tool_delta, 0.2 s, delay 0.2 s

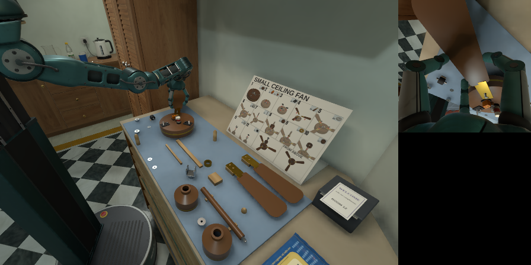R -146 488 983, -12 99 0, 59 7 -80, 72, tips 0 -43 153, 41 24 152, -37 21 153. Base. Camera 566, -1 58 81, 100 2 0

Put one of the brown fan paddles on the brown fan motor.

R499500502499499499485t500501500i495497499m501499500 B500500500
